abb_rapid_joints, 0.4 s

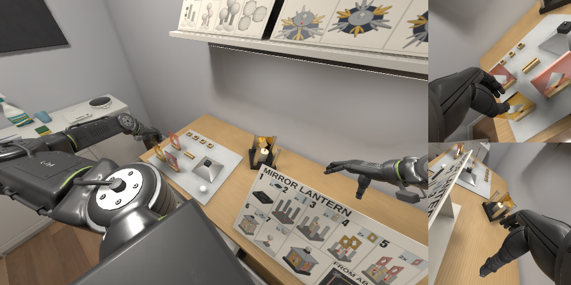R joints 95 23 -102 74 119 -50 -37, 579 0 241, 0 0 -100, 20 98 0, 81, tips 13 -10 103, 18 89 104, 3 90 105, -11 90 102, -24 88 86. L joints 95 129 -112 91 107 -40 -35, 200 667 146, 0 0 -100, -97 -25 0, 18, tips 13 -24 104, 18 -55 105, 3 -55 105, -11 -55 102, -23 -56 92. Torso joints 830. Base. Head 52 44. Camera 104 67 655, 45 57 -69, 78 -62 0
T_ROB_R: MoveAbsJ [94.8,22.7,-102.0,74.0,118.7,-50.0,-37.2], vmax, fine, tool0;
T_ROB_R: g_MoveTo 80.6;
T_ROB_R: Set_thumb [12.6,-10.4,103.3];
T_ROB_R: Set_index [17.7,89.0,104.3];
T_ROB_R: Set_middle [3.3,89.6,105.3];
T_ROB_R: Set_ring [-10.5,89.9,102.2];
T_ROB_R: Set_little [-23.6,87.9,85.7];
T_ROB_L: MoveAbsJ [95.3,129.5,-111.8,91.3,107.4,-39.8,-35.3], vmax, fine, tool0;
T_ROB_L: g_MoveTo 18.1;
T_ROB_L: Set_thumb [12.7,-24.1,104.3];
T_ROB_L: Set_index [17.7,-54.6,105.5];
T_ROB_L: Set_middle [3.5,-54.9,104.9];
T_ROB_L: Set_ring [-10.7,-55.1,102.3];
T_ROB_L: Set_little [-23.0,-56.4,91.9];
Set_torso [830.3];
Set_base [0.0,0.0,0.0];
Set_head [51.6,43.6];

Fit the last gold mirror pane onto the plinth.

T_ROB_R: MoveAbsJ [94.8,22.7,-102.0,74.1,118.7,-50.0,-37.2], vmax, fine, tool0;
T_ROB_R: Set_thumb [12.5,-10.3,103.3];
T_ROB_L: MoveAbsJ [98.7,128.5,-117.9,88.8,107.9,-36.5,-37.9], vmax, fine, tool0;
T_ROB_L: g_MoveTo 18.0;
T_ROB_L: Set_thumb [12.2,-23.1,104.4];
T_ROB_L: Set_index [17.2,-55.2,105.5];
T_ROB_L: Set_ring [-10.7,-54.7,102.3];
T_ROB_L: Set_little [-22.9,-56.4,91.9];
Set_base [-0.1,0.0,0.0];
